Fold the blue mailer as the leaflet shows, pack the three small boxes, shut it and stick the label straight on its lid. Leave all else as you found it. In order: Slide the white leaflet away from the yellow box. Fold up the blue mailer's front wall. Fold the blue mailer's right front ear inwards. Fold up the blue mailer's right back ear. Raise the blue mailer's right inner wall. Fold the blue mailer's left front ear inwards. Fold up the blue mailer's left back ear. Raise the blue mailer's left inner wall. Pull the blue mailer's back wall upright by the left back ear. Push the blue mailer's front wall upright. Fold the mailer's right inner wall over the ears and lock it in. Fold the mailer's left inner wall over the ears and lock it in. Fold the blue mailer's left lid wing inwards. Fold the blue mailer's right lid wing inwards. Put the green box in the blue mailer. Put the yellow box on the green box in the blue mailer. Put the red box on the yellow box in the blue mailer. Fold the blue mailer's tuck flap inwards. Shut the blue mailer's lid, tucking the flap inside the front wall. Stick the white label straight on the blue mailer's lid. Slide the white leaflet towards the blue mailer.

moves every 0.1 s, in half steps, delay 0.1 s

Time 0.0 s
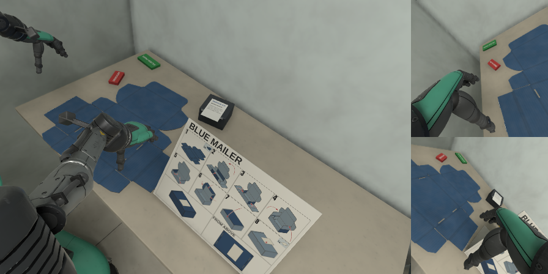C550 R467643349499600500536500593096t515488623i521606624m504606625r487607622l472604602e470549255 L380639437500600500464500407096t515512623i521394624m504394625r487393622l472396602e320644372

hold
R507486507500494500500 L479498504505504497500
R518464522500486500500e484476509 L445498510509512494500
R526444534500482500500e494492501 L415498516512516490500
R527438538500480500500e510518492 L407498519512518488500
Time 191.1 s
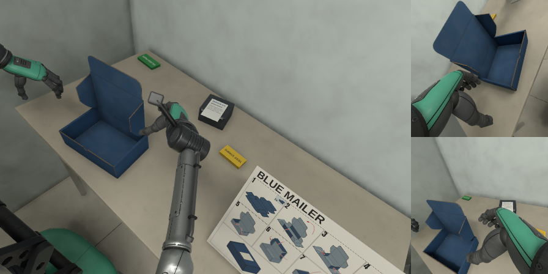C550 R480621361432566532543500591080t515499624i521594625m504594625r487595622l472594607e494587239 L385644403493600507406496467080t515501624i521406626m504406625r488405622l472406607e286612368

L481470610507480503500
L483470611507480503500
L481470610507480503500
L480470612507480503500
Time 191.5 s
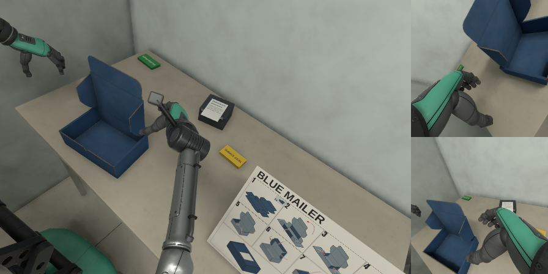C550 R480622361432566532543500591080t515499624i521594625m504594625r487595622l472594607e494587239 L381638425490599509411496454080t515501624i521406626m504406625r488405622l472406607e291611373

L480470612507480503500
L482472613507480503500
L481472610507480503500
L481470610509480504500
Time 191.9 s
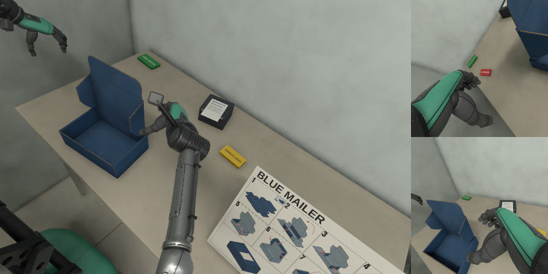C550 R480622361432566532543500591080t515499624i521594625m504594625r487595622l472594607e493587239 L376632450486598512419495441080t515501624i521406626m504406625r488405622l472406607e303609381

L480470612509480504500
L480470612509480504500
L480470612507480503500
L480470612507480503500
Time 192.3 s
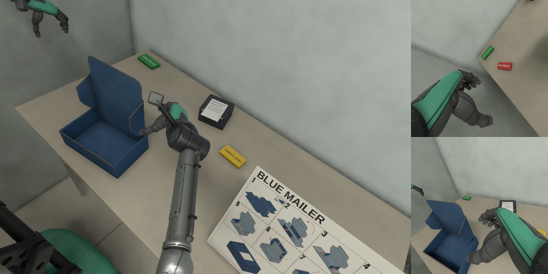C550 R480622361432566532543500590080t515499624i521594625m504594625r487595622l472594607e493587239 L372626472482597513428496430080t515501624i521406626m504406625r488405622l472406607e317603388

L481472606508480502500
L487480569508488502500
L495490527
hold
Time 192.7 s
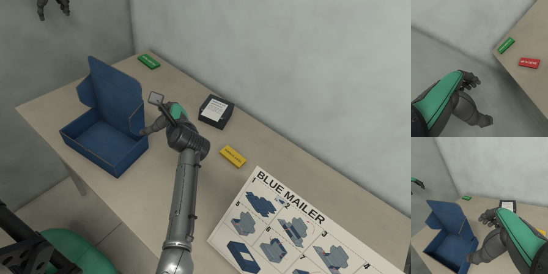C550 R480622361432566532543500591080t515499624i521594625m504594625r487595622l472594607e494587239 L369621490479597514436498423080t515501624i521406626m504406625r488405622l472406607e328594392

hold
hold
hold
hold
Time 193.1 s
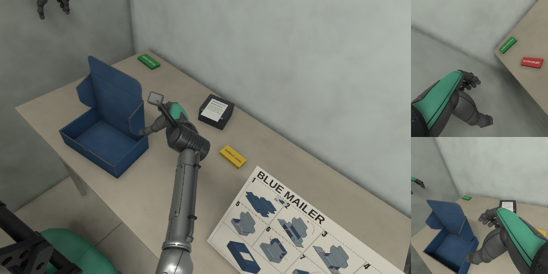C550 R480621361432566532542500591080t515499624i521594625m504594625r487595622l472594607e493587239 L369621490479597515436498423080t515501624i521406626m504406625r488405622l472406607e327594392

R499498496 L498498500
R497496493 L496496497
R497496495
hold
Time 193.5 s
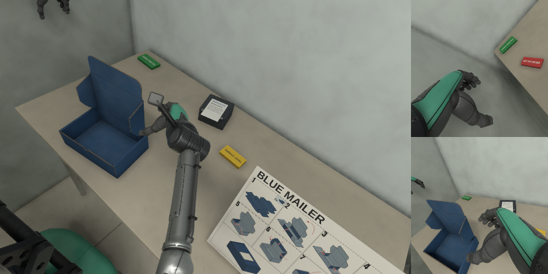C550 R480621360432566532543500590080t515499624i521594625m504594625r487595622l472594607e493586238 L369621490479597515436498423080t515501624i521406626m504406625r488405622l472406607e327594392

L500500500
hold
hold
B502501495
B508504482
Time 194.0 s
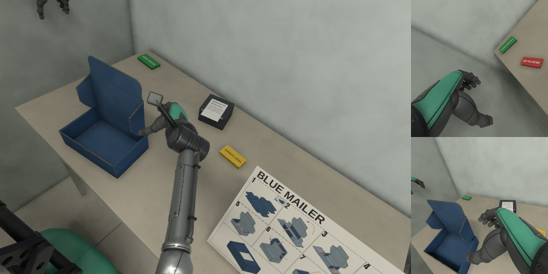C550 R480621360432566532543500591080t515499624i521594625m504594625r487595622l472594607e493586238 L369621489479597515436498423080t515501624i521406626m504406625r488405622l472406607e327595392

B517507464
B525510447
B531512436
B534513429
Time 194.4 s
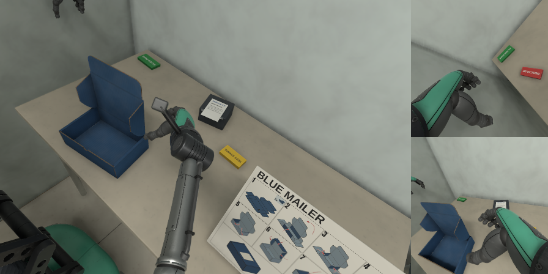C550 R486621356436566538550499586080t515499624i521594625m504594625r487595622l472594607e490586234 L387620494481597518430499429080t515501624i521406626m504406625r488405622l472406607e337595401

B534513429
B530511435
B524509447
B517507463
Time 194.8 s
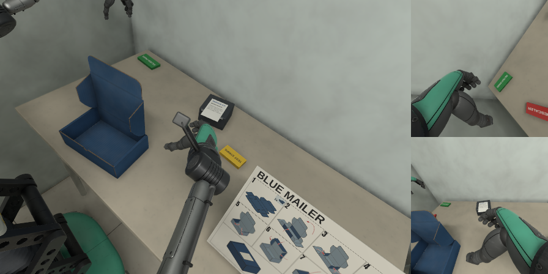C550 R502621348444566549566500575080t515499624i521594625m504594625r487595622l472594607e481586227 L431621503484597520417498444080t515501624i521406626m504406625r488405622l472406607e363594420

B509504481
R494496497500500498500
R494496497
hold
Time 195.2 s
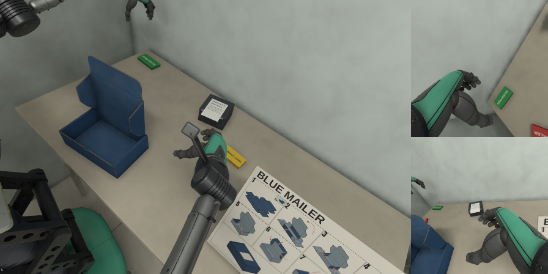C550 R507621344447566553571500570080t515499624i521594625m504594625r487595622l472594607e477586224 L447621503485597521414498450080t515501624i521406626m504406625r488405622l472406607e374594425

hold
hold
hold
hold
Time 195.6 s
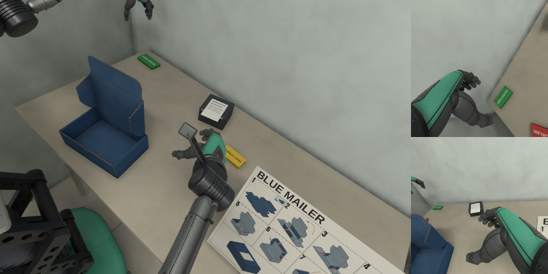C550 R506621343448567553571499571080t515499624i521594625m504594625r487595622l472594607e477586224 L446621503486597522414498450080t515501624i521406626m504406625r488405622l472406607e373595425

hold
hold
hold
R500502500 L500502500
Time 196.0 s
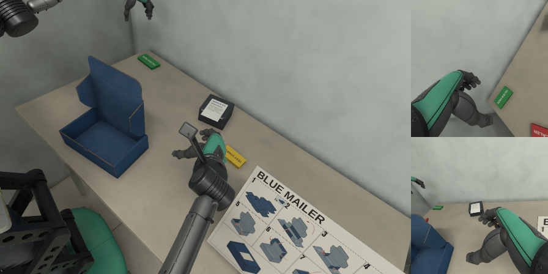C550 R506621343448567553571499571080t515499624i521594625m504594625r487595622l472594607e477586224 L446621503486597522414498450080t515501624i521406626m504406625r488405622l472406607e373595425

R500508500e500510500 L500510500e502512500
R500520500e500524500 L500520500e504526501
R500532500e502536500 L500532500e506542503
R500540500e502542500 L502542500e503552505
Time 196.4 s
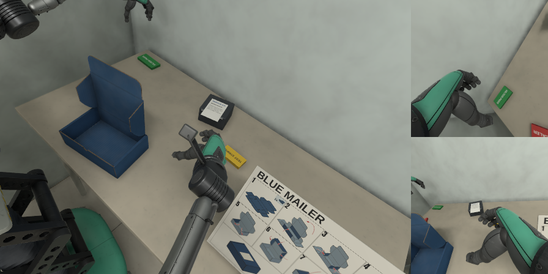C550 R506624343448567553571499571080t515499624i521594625m504594625r487595622l472594607e477590224 L446624503486597522414499450080t515501624i521406626m504406625r488405622l472406607e374599425

R502550500e504544501 L502552500500500502500e503560505
R502554502e504546501 L502556500e501562506
R500552500500500502500e504546501 L500554500e501562506
R500546500e504542501 L500546500e499558506
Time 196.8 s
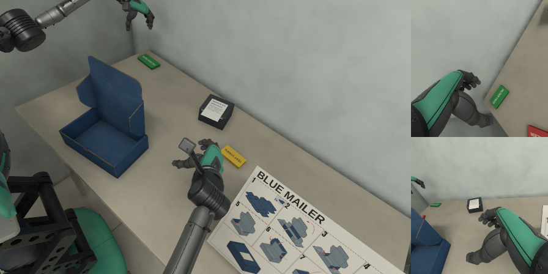C550 R507633344448567553571499571080t515499624i521594625m504594625r487595622l472594607e478597224 L447633503485597521414498450080t515501624i521406626m504406625r488405622l472406607e374608426

R500540500e504536499 L500540500e500554508
R500542500e504536499 L500542500e500556508
R500544500e504536499 L500544500e500558508
R500544500e504534499 L500544500e500556508
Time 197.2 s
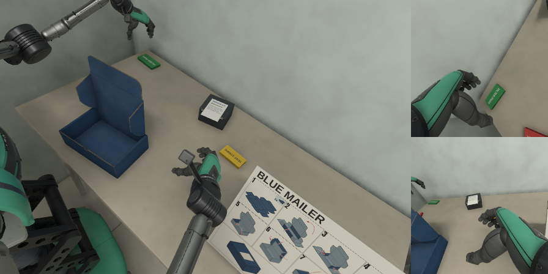C550 R507642344447566553571500570080t515499624i521594625m504594625r487595622l472594607e479605224 L447643503485597521414498450080t515501624i521406626m504406625r488405622l472406607e374620428

R500540500e504530501 L500542500e500554508
R498540500e504528501 L500540500e500552510
R500538500e504528501 L500540498e500554510
R500538500e506528501 L500538498e502554511
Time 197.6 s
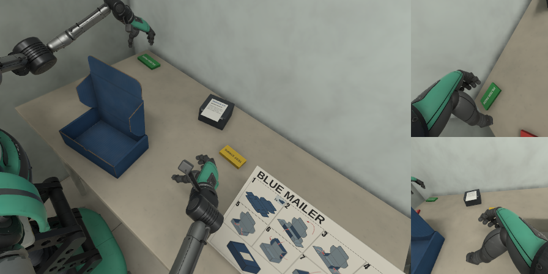C550 R507651344447566553571500570080t515499624i521594625m504594625r487595622l472594607e479611224 L447652503485597521414498449080t515501624i521406626m504406625r488405622l472406607e374631429

R500538500e506524501 L500538500498500502500e502552511
R498544502e506526503 L500544500e502558511
R500546500e506526503 L500546500e500562510
R500544500e506524503 L500544500e500564510
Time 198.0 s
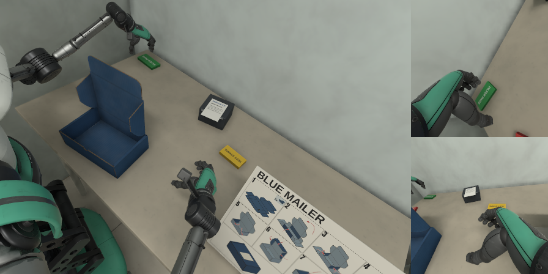C550 R507660344447566553571500570080t515499624i521594625m504594625r487595622l472594607e480617224 L447660503485597521414497449080t515501624i521406626m504406625r488405622l472406607e374642431

R500544500e506522503 L500542500e500562510
R498544500e505522505 L500544498e500562510
R500538500e503520505 L500540500e500560512
R498540500e501524504 L500536500e502562513
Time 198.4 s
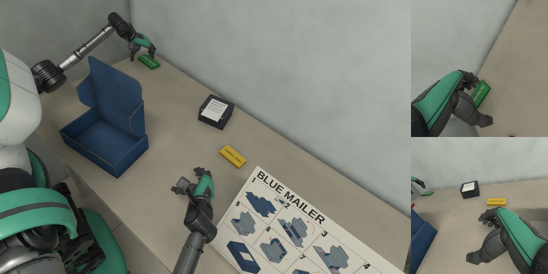C550 R507670344447566553571500570080t515499624i521594625m504594625r487595622l472594607e481622225 L447671503484597521414497449080t515501624i521406626m504406625r488405622l472406607e374658434

R498536500e499526504 L498534498500500498500e502564513
R498528500e496526501 L500528498e504558513
R500516498500500498500e494520501 L498514500e504540511
R498506498e496514499 L498502500502500500500e503520507
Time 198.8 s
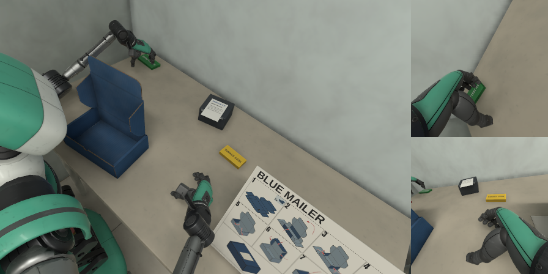C550 R506677344447566553571500570080t515499624i521594625m504594625r487595622l472594607e480627226 L447677503485597521414498449080t515501624i521406626m504406625r488405622l472406607e374670436

L498494500
hold
hold
hold
